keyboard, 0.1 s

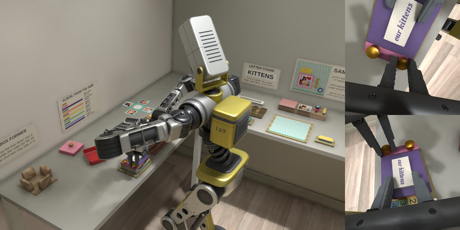R -135 948 1252, -41 57 -71, -86 0 50, 34. L -155 945 1163, 1 100 0, 94 -1 -35, 21. Base. Camera 1007, 1 50 86, 100 -3 0

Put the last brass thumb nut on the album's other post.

R> x4 L> e11 x2
